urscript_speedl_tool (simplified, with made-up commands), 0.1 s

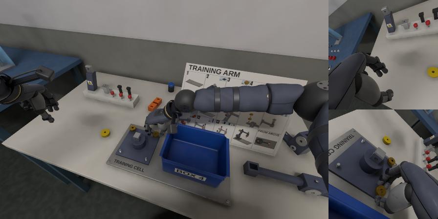R -34 480 347, 1 100 0, -96 0 28, 19, tips 15 29 124, 25 63 125, 6 63 125, -10 41 57, -21 41 51. L -365 321 312, 0 100 0, 39 0 -92, 38, tips 15 -20 124, 24 -73 125, 6 -73 125, -10 -40 66, -22 -39 60. Base. Head 2 44. Camera 523, 0 70 72, 100 0 0

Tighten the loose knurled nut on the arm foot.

right: speedl(in_tool([0.000, 0.000, 0.000, 0.00, 0.01, 1.21]), a=5)
right: rq_move(244)
right: set_thumb([0.000, 0.000, 0.000])
right: set_index([0.000, 0.000, 0.000])
right: set_middle([0.000, 0.000, 0.000])
right: set_ring([0.000, 0.000, 0.000])
right: set_little([0.000, 0.000, 0.000])
left: speedl(in_tool([0.000, 0.000, 0.000, 0.00, 0.00, 0.00]), a=5)
left: rq_move(154)
left: set_thumb([0.000, 0.000, 0.000])
left: set_index([0.000, 0.000, 0.000])
left: set_middle([0.000, 0.000, 0.000])
left: set_ring([0.000, 0.000, 0.000])
left: set_little([0.000, 0.000, 0.000])
set_base([0.000, 0.000, 0.00])
set_head([0.00, 0.00])
